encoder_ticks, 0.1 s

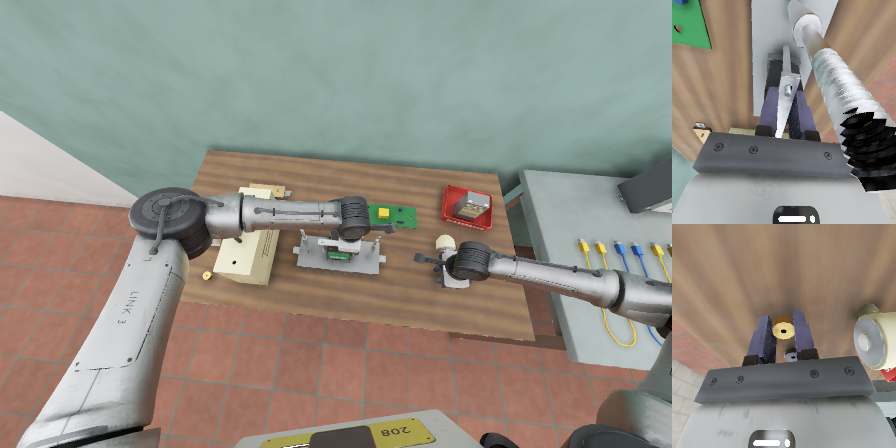R joints 50 71 -93 122 55 -64 -18, 318 -347 39, 0 0 -100, 98 -22 0, 24. L joints 78 7 -104 96 76 -76 -11, 425 -67 127, 0 0 -100, -98 22 0, 17. Torso joints 372. Base. Head -7 66. Camera 219 -7 738, 40 -5 -91, -11 -99 0
2615,2861,988,3436,2671,1325,1844,24,2934,2125,866,3136,2914,1179,1927,17,372,0,0,2048,1973,2798

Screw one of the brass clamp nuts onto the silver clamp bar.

2686,2871,995,3503,2723,1254,1866,1,2935,2126,867,3138,2916,1178,1927,32,372,0,0,2048,1973,2798
